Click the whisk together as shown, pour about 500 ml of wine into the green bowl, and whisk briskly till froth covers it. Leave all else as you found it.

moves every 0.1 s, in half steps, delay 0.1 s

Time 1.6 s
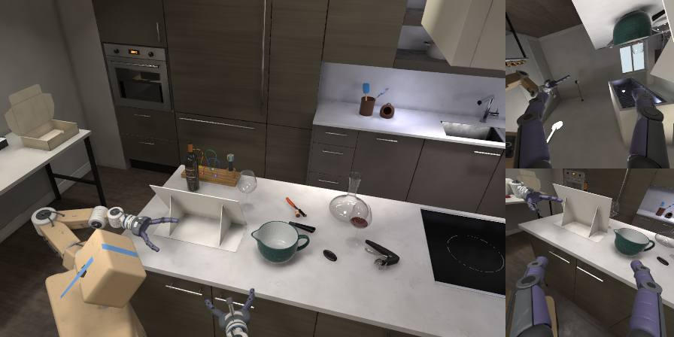C532 R485737439484531594597488521126t500426646i500574647e495751332 L417743518593507465536480591126t500575646i500426647e295736528

R498498498 L498498498
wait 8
R498496500t500501500i500499500
R498488500t500512500i500488500
R498478498
R498474498t500510499i500489499
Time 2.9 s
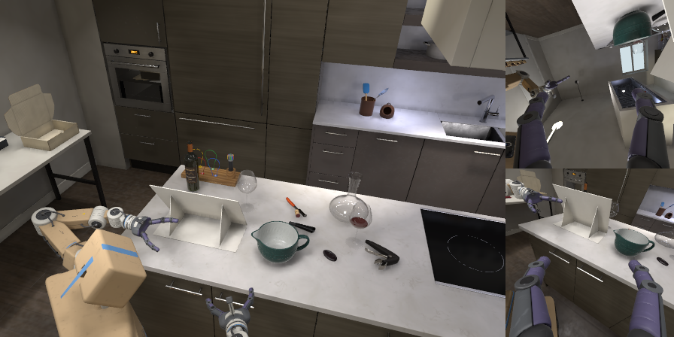C532 R485736439484531594597488521117t500433647i500567647e495751333 L417743518593507465536480591126t500575646i500426647e295736528

R497476497t500507499i500490499
R498484498t500506500i500489500
Rt500506500i500488500
Rt500506500i500488498
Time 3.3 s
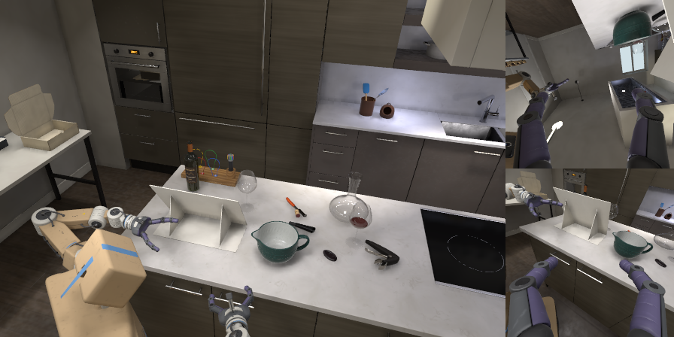C532 R485732439484532593597488521094t500443646i500553647e496749335 L417743518593507465536480591126t500575646i500426647e295736528

Rt500507500i500488494
Rt500508500i500487488
Rt500508500i500487486
Rt500508496i500489490
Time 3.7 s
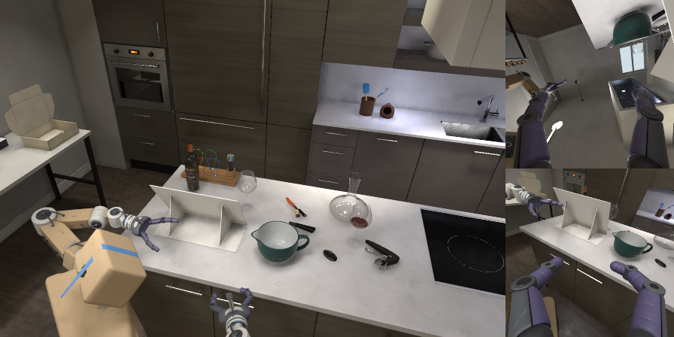C532 R485732439484531594597488521068t500451646i500536638e496749335 L417743518593507465536480591126t500575646i500426647e295736528

R497496497t500508493i500490495
Rt500508490i500490499
Rt500512488i500494500
Rt500511491i500495500
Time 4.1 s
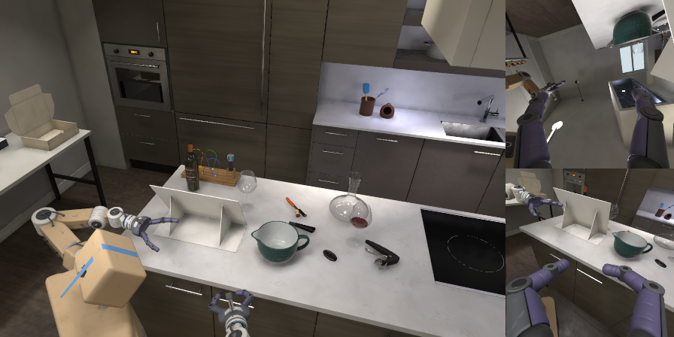C532 R485732439484531594597488521044t500463637i500524631e496748335 L417743518593507465536480591126t500575646i500426647e295736528

Rt500508495
Rt500505498
Rt500505500
Rt500506500
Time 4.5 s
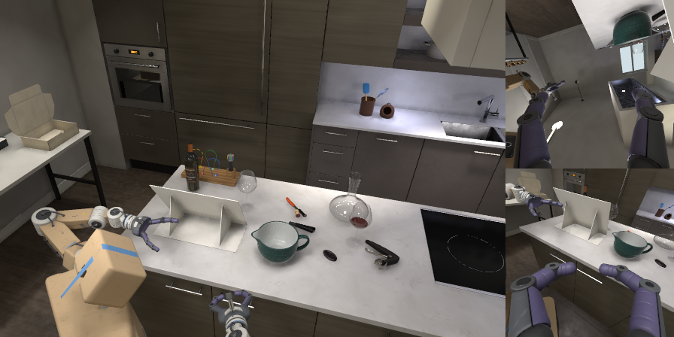C532 R485732439484531594597488521031t500473630i500521631e496748335 L417743518593507465536480591126t500575646i500426647e295736528

R498496498t500505499i500497498 L498496500
R498490498t500507497i500490495e500494500 L498490500e502490502
R498484498t500500499i500497499e500486500 L498482498e502480500
R498476498t500504498i500493497e498478500 L498476498e502472500
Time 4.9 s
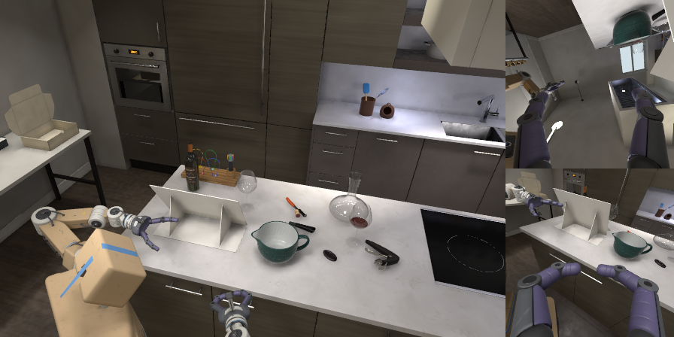C532 R485731439484531594597488521018t500481629i500515628e496748335 L417741518593507465536480591126t500575646i500426647e295735528

R498470498t500499502i500506503e500472502 L498470498e502468502
R496462499e500466502 L498462500e501462504
R496456499i500506503e500460502 L498456498e501456504
R498452498e500456502 L497450497e502452502
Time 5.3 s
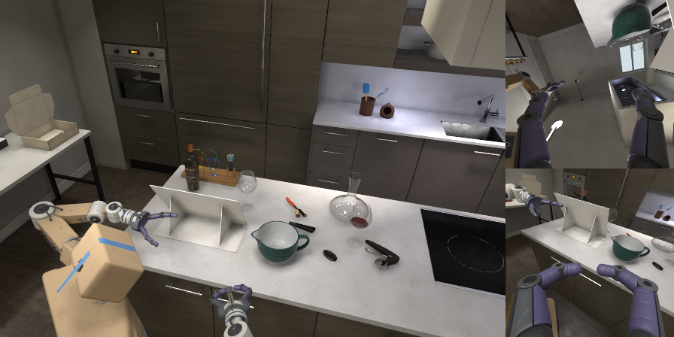C532 R484724439484531594597488521021t500480630i500519630e496742335 L417735518593507465536480591126t500575646i500426647e295728528

R498444498e501450504 L498444498e502450502
R498446498e499452504 L498448500e502452502
R498454498e500456502 L498452500e502456502
R498456498e498458500 L498456498e502458502
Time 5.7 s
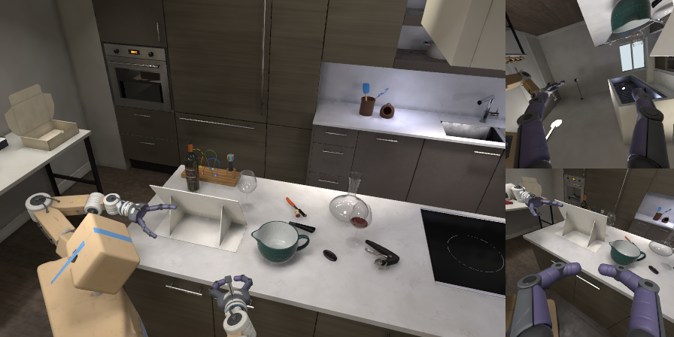C532 R485713439484531594597488521023t500480630i500520631e496731335 L416724518593507465536480591126t500575646i500426647e294718528

R498456498e500460500 L498458498e502460502
R498458500e500462502 L498458498e502462502
R498462500e500464502 L498460498e502462502
R498460498e498464500 L498460498e502462502
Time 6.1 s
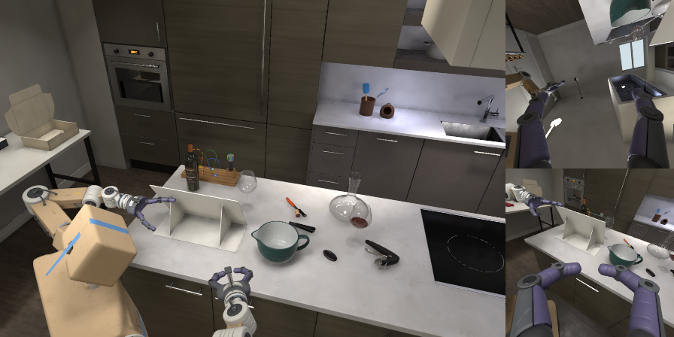C532 R485705439484531594597488521023t500480630i500520631e496723335 L417715518593507465536480591126t500575646i500426647e294709528

R498464498e498466500 L498464500e502464502
R498464498e500466500 L498464500e502464502
R498464498e500466500 L498464498e502464502
R498462498e500466502 L498462498e502466502
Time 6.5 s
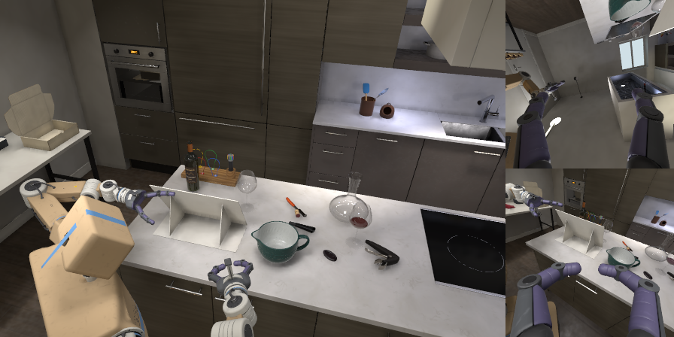C532 R485697439484531594597488521023t500480630i500520631e496715335 L417707518593507465536480591126t500575646i500426647e295701528

R498464498e500466502 L498464498e502466502
R498464500e500466500 L498464498e502464502
R498466500e498468500 L497466497e502466502
R498458498e500462500 L496458499e502462502
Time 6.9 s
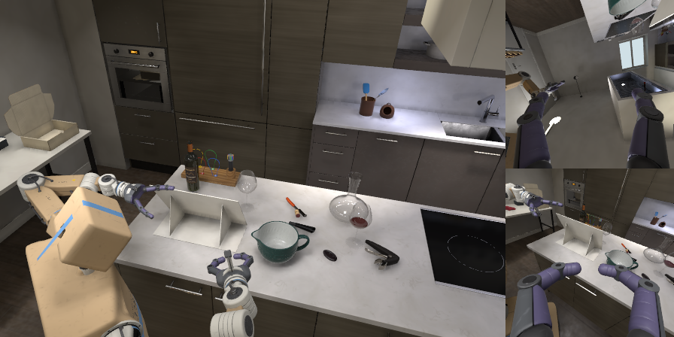C532 R485690439484532593597488521023t500480630i500520631e495708335 L417700518593507465536480591126t500575646i500426647e295693528

R497452497e500456500 L498452500e502456502
R497458497e500460500 L498458498e503458503
R498462498e500464500 L498462498e502460502
R498458498e500462502 L498458498e502460502
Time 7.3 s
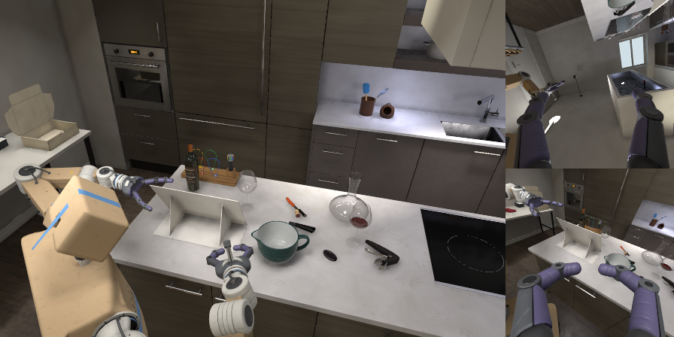C532 R484681439484532593597488521023t500480630i500520631e495699335 L416692518593507465536480591126t500575646i500426647e294684528

R498454498e500458502 L498454498e502458502
R498454498e500456500 L498454498e502456502
R498456498e500458500 L498456498e502456502
R498454498e500458502 L498454500e502456502
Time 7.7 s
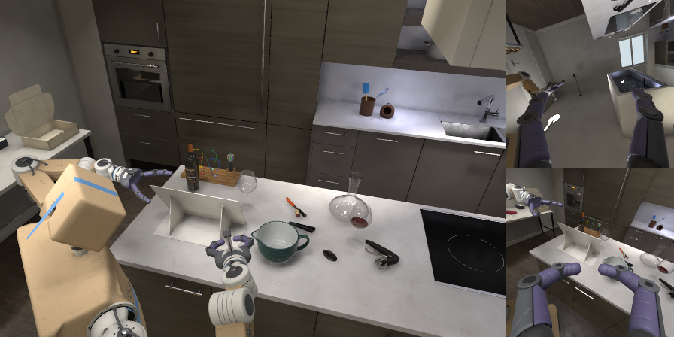C532 R485672439484531594597488521023t500480630i500520631e495690335 L417683518593507465536480591126t500575646i500426647e295675528

R498456500e500458500 L498454500e502454502
R498452500e500454500 L498452498e502452502
R498454498e500456500 L498454498e502454500
R498456498e500462502 L498458498e502460502
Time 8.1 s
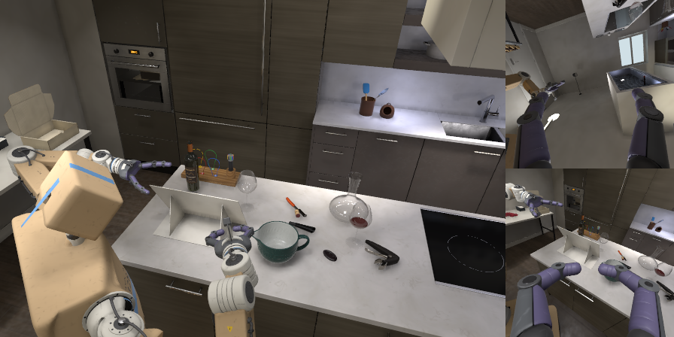C532 R485663439484531594597488521023t500480630i500520631e495680335 L417673518593507465536480591126t500575646i500426647e295665528

R498458498e500462500 L497460497e502460502
R497454497e500458500 L497454497e502456500
R497458497e500460500 L498456498e502456500
R498464498e500466500 L498464498e502464502
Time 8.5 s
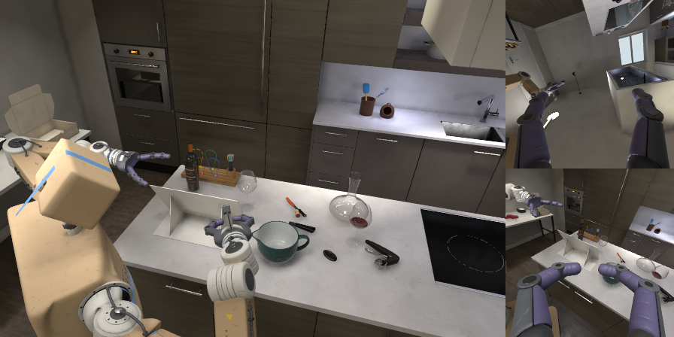C532 R485654439484531594597488521023t500480630i500520631e495671335 L417664518593507465536480591126t500575646i500426647e295655528

R498464498e500466502 L498462500e502464502
R498460498e500464500 L498460500e502460502
R498464498e498464498 L498464498e502460502
R498472498e497470495 L497472497e503462503
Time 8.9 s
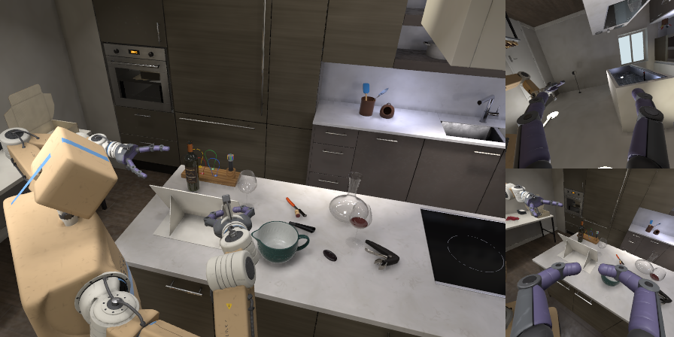C532 R485646439484531594597488521023t500480630i500520631e495663335 L417657519593507465536480591126t500575646i500426647e295647528

R497478497e498478498 L497478497e502472502
R497486497e500488500 L498486498e502484502
hold
R498496498
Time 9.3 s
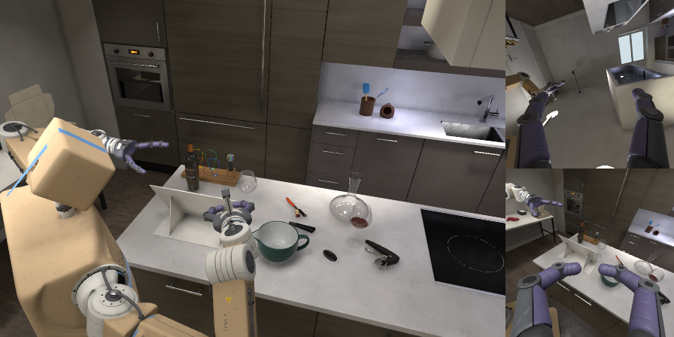C532 R485643439484531594597488521023t500480630i500520631e494659334 L417653518593507465536480591126t500575646i500426647e295640528

hold
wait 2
B498502498
B494504494
B489507490
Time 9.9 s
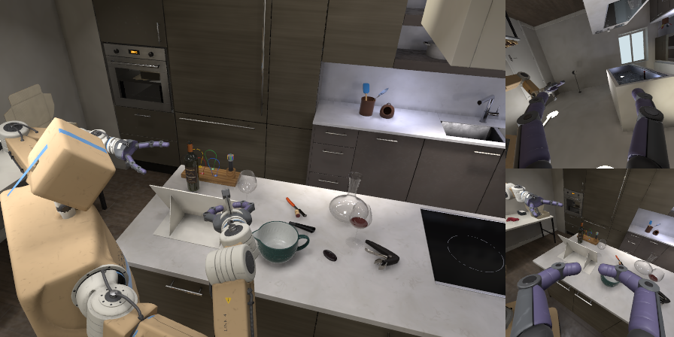C532 R484643439484531594597488520023t500480630i500520631e494658334 L417653518593507465536480591126t500575646i500426647e295640529

B485509487
B481512483
L494498499 B477515480
B473517477
